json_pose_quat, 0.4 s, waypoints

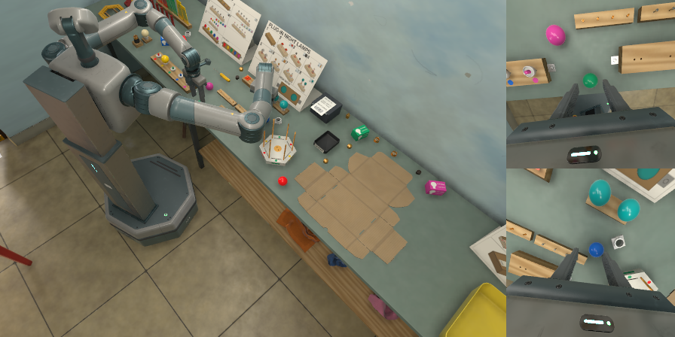R 476 -559 74, 0 1 -100, -4 -100 0, 60. L 390 -223 74, 0 0 -100, -29 -96 0, 59. Base. Camera -551 -1046 1364, 46 24 -85, 48 -88 1
{"right": {"position": [0.476, -0.559, 0.074], "rotation": [0.002, -1.000, 0.018, 0.001], "gripper": 0.060}, "left": {"position": [0.390, -0.223, 0.074], "rotation": [0.000, -0.989, 0.147, 0.001], "gripper": 0.059}, "base": [0.000, 0.000, 0.000]}

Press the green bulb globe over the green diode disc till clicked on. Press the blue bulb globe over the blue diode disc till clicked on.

{"right": {"position": [0.473, -0.577, 0.073], "rotation": [-0.001, -1.000, 0.016, 0.000]}, "left": {"position": [0.391, -0.223, 0.073], "rotation": [0.003, -0.989, 0.146, 0.000]}}
